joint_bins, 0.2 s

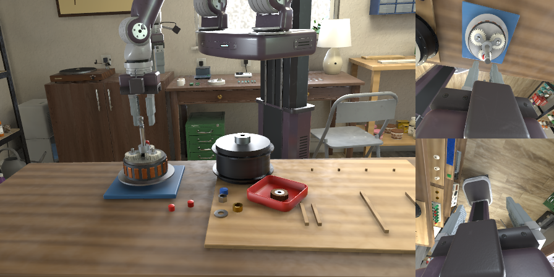R joints -9 9 32 124 0 15 9, 317 -149 247, 0 0 -100, 0 -100 0, 94. L joints 4 32 47 69 0 32 56, 482 219 167, 0 0 -100, 86 -51 0, 28. Torso joints 867. Base. Camera 726 1093 412, -41 -85 -32, -89 45 -4

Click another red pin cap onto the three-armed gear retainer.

128 128 128 127 128 128 128 255 130 112 122 136 128 142 120 77 128 128 128 128
